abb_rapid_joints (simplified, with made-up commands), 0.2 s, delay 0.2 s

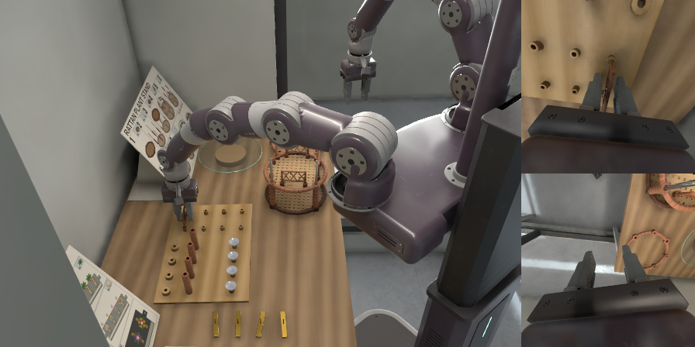R joints 5 28 24 96 0 31 18, 453 -224 249, 0 0 -100, 39 92 0, 46. L joints 20 86 9 42 -1 43 -58, 555 367 38, 0 1 -100, 62 78 0, 24. Torso joints 813. Base. Camera -406 760 1010, 63 -45 -63, -61 -79 -5
T_ROB_R: MoveAbsJ [5.1,27.7,24.5,96.4,-0.3,31.0,18.2], v10, fine, tool0;
T_ROB_R: g_MoveTo 46.2;
T_ROB_L: MoveAbsJ [19.7,86.5,8.5,41.9,-0.5,43.1,-57.7], v10, fine, tool0;
T_ROB_L: g_MoveTo 23.7;
Set_torso [812.8];
Set_base [0.0,0.0,0.0];

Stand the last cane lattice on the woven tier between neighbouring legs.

T_ROB_L: MoveAbsJ [19.7,87.0,8.5,41.6,-0.5,42.7,-57.7], v10, fine, tool0;
T_ROB_L: g_MoveTo 0.0;
Set_base [0.1,0.0,0.0];
